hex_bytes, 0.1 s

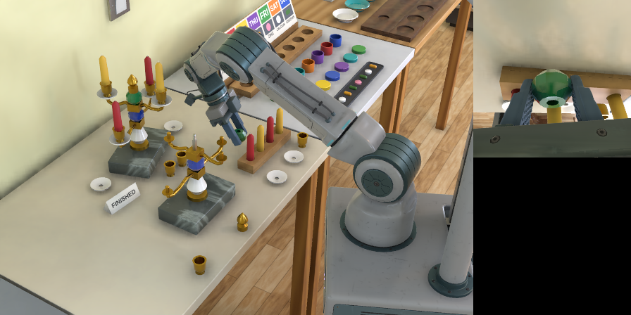R 2 1096 1556, 45 88 -16, 33 0 94, 40. Base. Camera 1153, 0 60 80, 100 1 0

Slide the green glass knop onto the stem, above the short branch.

7867C77127CE7F87B0AA9800800800
